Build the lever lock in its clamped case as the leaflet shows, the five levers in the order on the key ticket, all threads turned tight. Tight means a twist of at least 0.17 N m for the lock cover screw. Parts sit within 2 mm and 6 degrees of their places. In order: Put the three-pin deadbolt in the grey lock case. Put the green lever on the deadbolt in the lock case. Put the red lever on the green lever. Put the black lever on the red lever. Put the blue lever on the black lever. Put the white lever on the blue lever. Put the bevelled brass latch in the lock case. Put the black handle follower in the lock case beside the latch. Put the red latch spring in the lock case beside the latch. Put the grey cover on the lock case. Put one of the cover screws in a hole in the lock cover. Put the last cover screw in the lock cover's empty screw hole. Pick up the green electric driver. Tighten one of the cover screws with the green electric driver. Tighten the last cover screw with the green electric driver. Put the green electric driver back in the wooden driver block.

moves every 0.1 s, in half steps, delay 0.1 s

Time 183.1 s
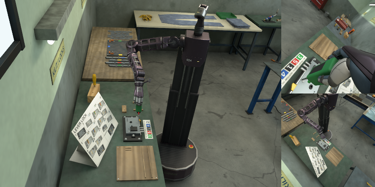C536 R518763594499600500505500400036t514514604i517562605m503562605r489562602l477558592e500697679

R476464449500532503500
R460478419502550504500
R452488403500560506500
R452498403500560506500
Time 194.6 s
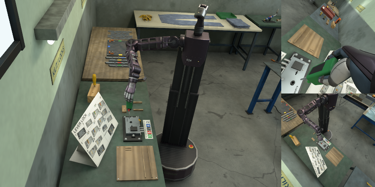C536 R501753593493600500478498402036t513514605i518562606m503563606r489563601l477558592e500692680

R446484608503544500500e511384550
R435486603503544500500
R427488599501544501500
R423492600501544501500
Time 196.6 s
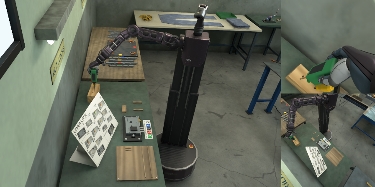C536 R425755671499600508400499498036t513514605i518562606m504563606r489563601l477558592e501672690

R494498500
hold
hold
R506496500500500500500
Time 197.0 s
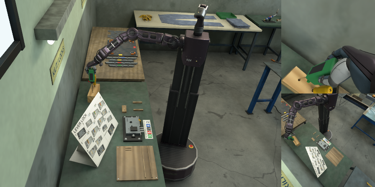C536 R422755672499600508400499502036t513514605i518562606m504563606r489563601l477558592e500676689

hold
R504496498
hold
hold
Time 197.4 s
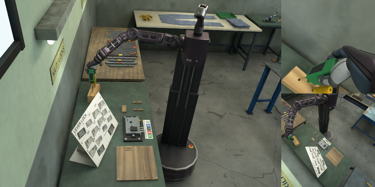C536 R421755672499600508400499502036t513514605i518562606m504563606r489563601l477558592e500676689

R508498494504500501500
R510502492506500503500
R510506492
R507508495
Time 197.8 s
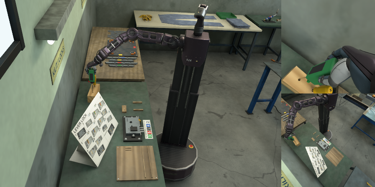C536 R422756671499599510400499501036t513514605i518562606m504563606r489563601l477558592e500677689

R505510497
R504510498
hold
R504500498
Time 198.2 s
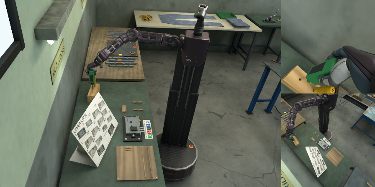C536 R422758671498599511400498501036t513514605i518562606m504563606r489563601l477558592e500679688

hold
R506496500
hold
R506502500
R504512501
R504530501500500497500
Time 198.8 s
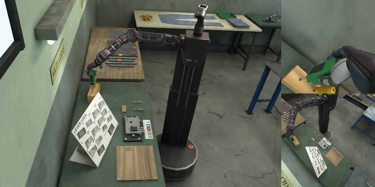C536 R422759671498599511400498501036t513514605i518562606m504563606r489563601l477558592e500679688

R504546501
R504552498
R505548497t502533489r500494499
R505534497
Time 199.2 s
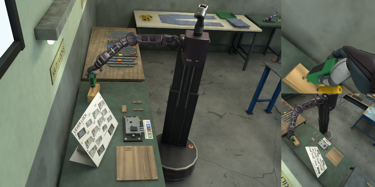C536 R422767671500599510400500501036t513514605i518562606m504563606r489563601l477558592e500687686

R507524498
R506512500
hold
hold
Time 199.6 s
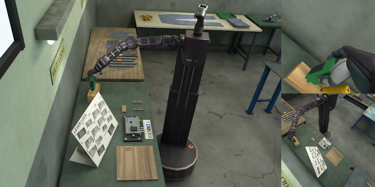C536 R422773671500599511400500501036t513514605i518562606m504563605r489563601l477558592e500693685

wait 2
R506500500t500518497i499491499m500495499r500497499
Rt501500500i500499500m500499500r500499500
Rt500498500i500502500m500502500r500502500l500502500
Rt500496500i500504500m500504500r500505500l500505500
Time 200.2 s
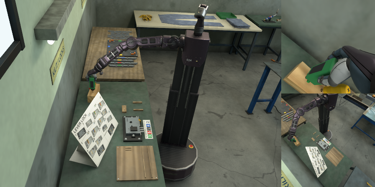C536 R422773671500599511400499501039t514512605i517563606m504563606r489563601l477558592e500693685

Rt499491499i500510499m500511499r500509501l500514500
Rt499485498i500517499m500516499r501515500l499518499
Rt499490500i500512500m500511500r501511501l501514499
Rt499496500i500506500
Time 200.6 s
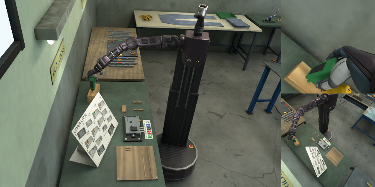C536 R422773671500599511400500501064t513500604i518577605m504576605r489575602l476574591e500693685

Rl501502499
Ri500499500l500502499
Rt500501500
hold
hold
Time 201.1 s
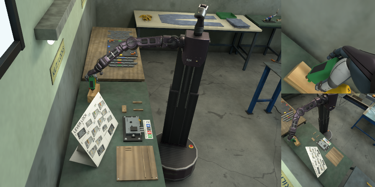C536 R422773671500599511400500501067t512500604i518579605m504579606r489579602l477580590e500693685

hold
R506486500
R504470498
R507446498
R513426498
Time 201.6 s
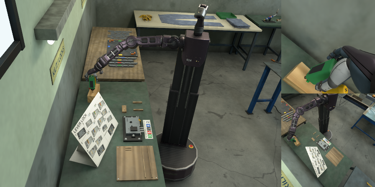C536 R422770671500599511400499501067t512500604i518579605m504579606r489579602l477580590e500691685

R528418498
R551424500
R571438502500500500500
R575448503
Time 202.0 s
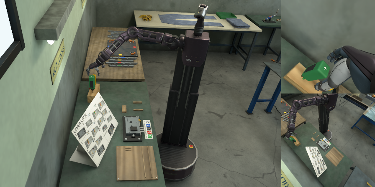C536 R429755671499599511400499501067t512500604i518579605m504579606r489579602l477580590e501669690

R567458501
R551470500
R534482501
R518492500
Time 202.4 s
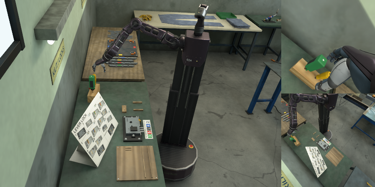C536 R439749671499599511400499502067t512500604i518579605m504579606r489579602l477580590e504658692

hold
hold
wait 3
R501500496
R503500494
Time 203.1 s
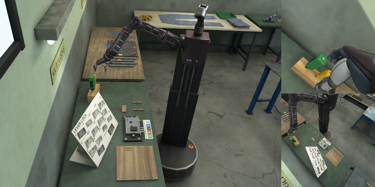C536 R440748672499599511400499501067t512500604i518579605m504579606r489579602l477580590e505657692

hold
hold
hold
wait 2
R501498499
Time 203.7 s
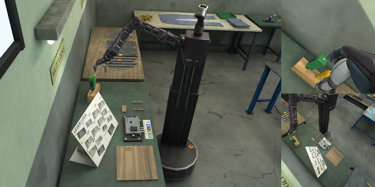C536 R440748671499599511400499501067t512500604i518579605m504579606r489579602l477580590e505657692

hold
hold
hold
hold
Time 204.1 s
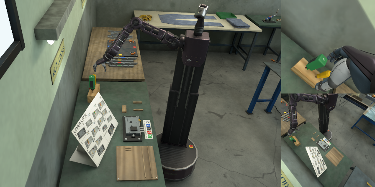C536 R439748671499599511400499502067t512500604i518579605m504579606r489579602l477580590e505657692

hold
hold
hold
hold
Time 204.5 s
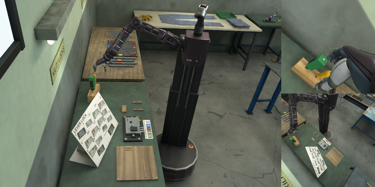C536 R439748671499599511400499501067t512500604i518579605m504579606r489579602l477580590e505657692

hold
hold
hold
hold
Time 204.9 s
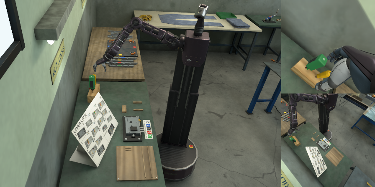C536 R439748671499599511400499501067t512500604i518579605m504579606r489579602l477580590e505657692

done
